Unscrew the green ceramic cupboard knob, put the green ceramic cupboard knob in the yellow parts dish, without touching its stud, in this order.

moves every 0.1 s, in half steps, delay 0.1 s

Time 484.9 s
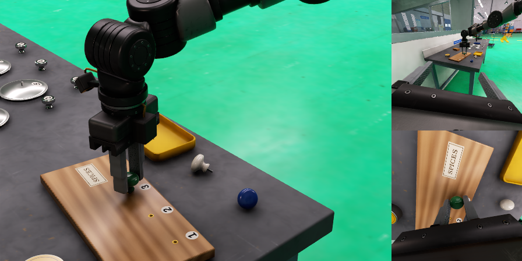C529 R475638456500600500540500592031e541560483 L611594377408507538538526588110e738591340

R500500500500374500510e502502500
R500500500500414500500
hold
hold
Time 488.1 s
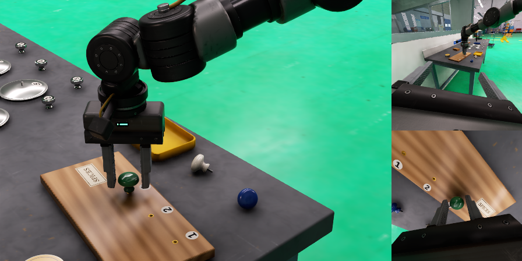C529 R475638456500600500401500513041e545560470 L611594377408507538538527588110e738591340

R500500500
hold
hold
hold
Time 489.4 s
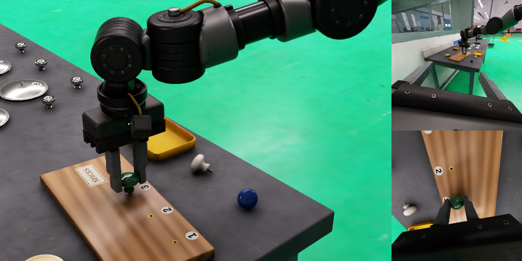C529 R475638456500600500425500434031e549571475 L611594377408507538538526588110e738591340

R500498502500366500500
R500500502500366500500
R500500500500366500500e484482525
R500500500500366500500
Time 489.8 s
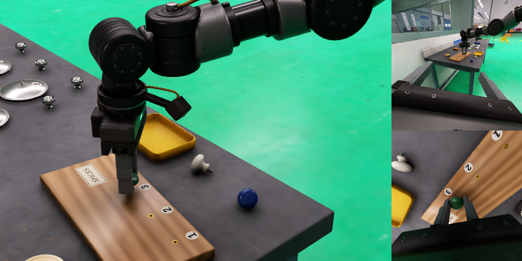C529 R475638456500600500502500400031e549573479 L611594377408507538538526588110e738591340

R500500500500366500500
R500500500500366500500
R500500500500364500500
R500500502500366500500
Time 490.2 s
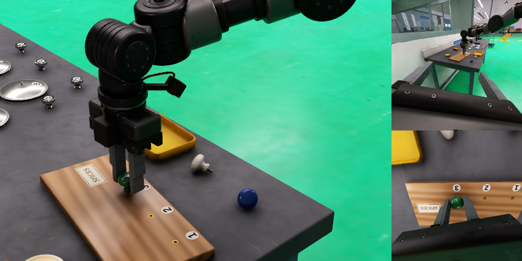C529 R475638456500600500578500437031e545567483 L611594377408507538538527588110e738591340

R500498502500366500500
R500500502500368500500e492482497
R500500500500368500500e500498500
R500500500500366500500e502502498
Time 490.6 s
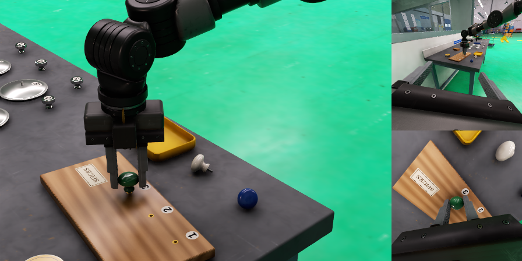C529 R475638456500600500598500519031e541560483 L611594377408507538538526589110e738591340

R500500500500366500500e502502502
R500500500500366500500e500498500
R500500500500366500500e500500500
R500498500500366500500e500502500
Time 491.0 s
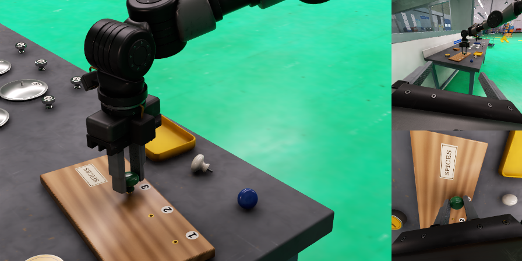C529 R475638456500600500550500587031e541560483 L611594377408507538538526588110e738591340

R500498500500364500500
R500498500500374500510e498494500
R500500500500414500500
hold
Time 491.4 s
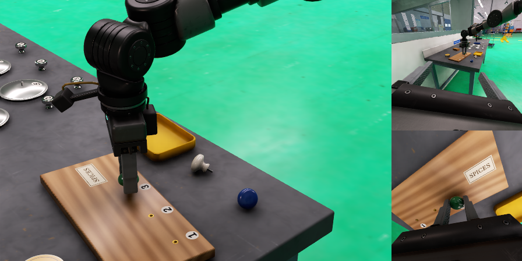C529 R475638456500600500469500595031e541559483 L611594377408507538538526588110e738591340

hold
R500498500500508500500
R500498500500548500500
R500500500500594500500e512528505
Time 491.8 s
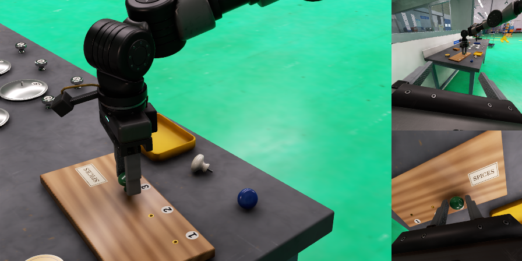C529 R475638456500600500464500593041e541559483 L611594377408507538538526588110e738591340

R500500500500624500500
R502502502500632500500
R500500500500634500500
R502502500500634500500
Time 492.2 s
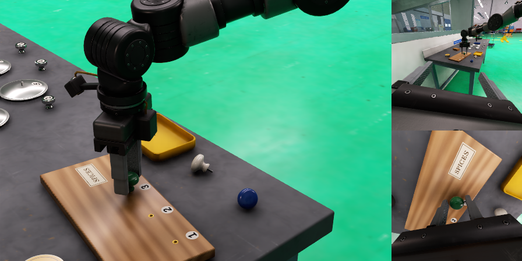C529 R475638456500600500539500592041e544565483 L611594377408507538538526588110e738591340

R500500500500634500500
R500500500502634500500
R500500500502634500500
R500500500502632500500
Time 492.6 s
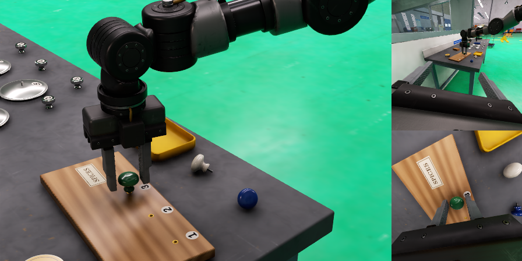C529 R475638456500600500596500529041e548571481 L611594377408507538538526588110e738591340

R502500500500632500500
R500498500500632500500e503490470
R500500500500634500500
R500500500502634500500
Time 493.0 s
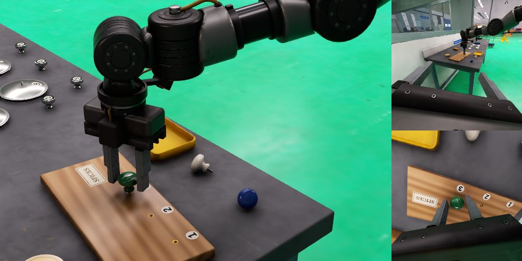C529 R475638456500600499584499446041e550573477 L611594377408507538538527588110e738591340

R500498500502632500500
R502498500502632500500
R500498500502632500500
R500500502500634500500
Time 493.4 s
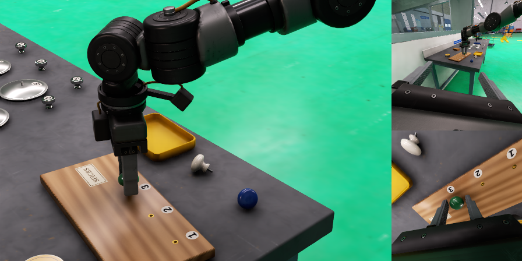C529 R475638456500600500513500401041e548566471 L611594377408507538538526588110e738591340

R500498502500634500500e488472497
R500500502500632500500e498496500
R500498500500634500500e500506502
R500500500500634500500e502504500
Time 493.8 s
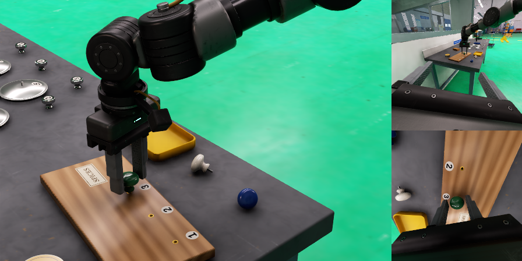C529 R475638456500600500433500426041e545560470 L611594377408507538538526588110e738591340

R500500498500634500500e500500500
R500500500500634500500e500500500
R500500500500634500500e500500500
R500500500500626500485e500498500
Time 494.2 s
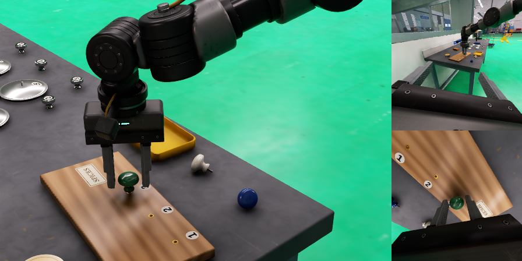C529 R475638456500600500400500503041e545560470 L611594377408507538538526588110e738591340

R500500500500586500500
hold
hold
hold
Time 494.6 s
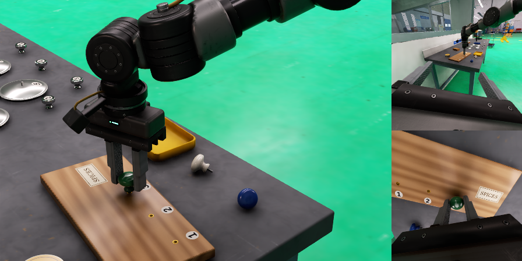C529 R475638456500600500413500550031e545560470 L611594377408507538538526588110e738591340

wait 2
R500498500500452500500
R500498500500404500500
R500498500500370500500e517548513
R500498500500366500500
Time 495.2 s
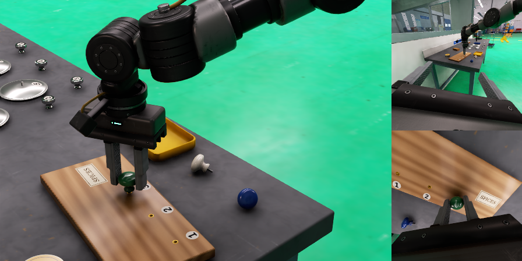C529 R475638456500600500403500524031e546562470 L611594377408507538538526588110e738591340

R500500500500366500500
R500498500500364500500
R500498502500366500500
R500498502500364500500
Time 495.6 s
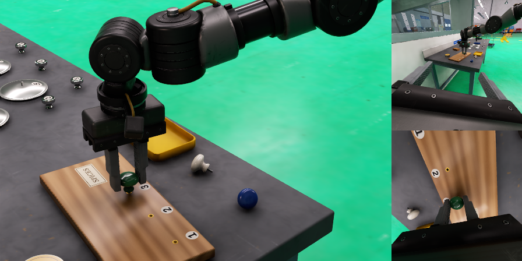C529 R475638456500600500418500442031e549570474 L611594377408507538538526588110e738591340

R500498502500366500500
R500500502500366500500
R500500500500366500500
R502500500500366500500
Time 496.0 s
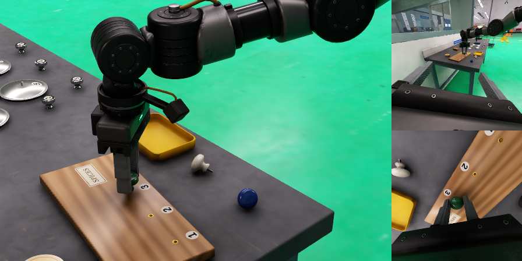C529 R475638456500600500492500400031e549573479 L611594377408507538538526588110e738591340

R500498500500368498500
R500498500500366498500
R500498500500366500500
R502498500500366500500
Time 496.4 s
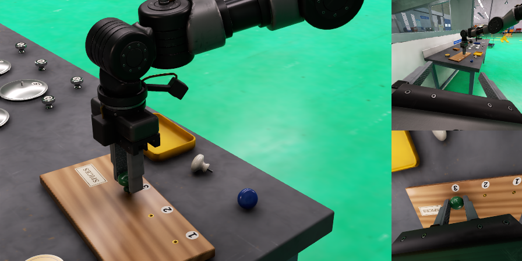C529 R475638456500600500571500429031e546568482 L611594377408507538538526588110e738591340

R502498500500366500500
R500498500500368500500e486466501
R500498500500368500500
R500500500500366500500e498492498
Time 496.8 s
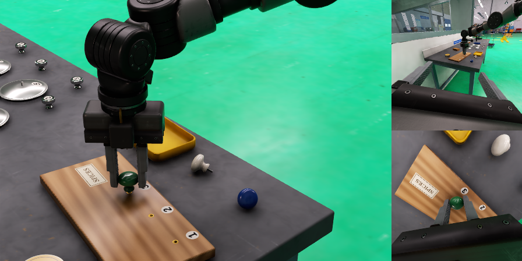C529 R475638456500600500600500508031e542561483 L611594377408507538538526588110e738591340

R500500500500366500500e498494498
R500500500500366500500e502504500
R500498500500368500500e502504500
R500498500500366500500e500502500
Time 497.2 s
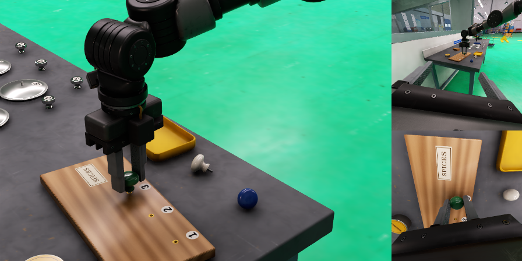C529 R475638456500600500558500581031e541559483 L611594377408507538538526588110e738591340

R500498500500366500500e500502500
R500498500500374500510
R500498500500416500500
R500500500500460500500
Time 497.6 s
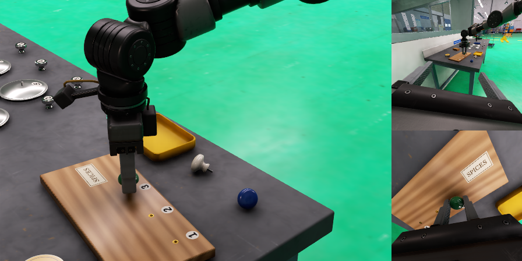C529 R475638456500600500477500597031e541560483 L611594377408507538538526588110e738591340

R500500500
R500500500500506500500
R500500500500548500500
R502500500500594500500e510528503
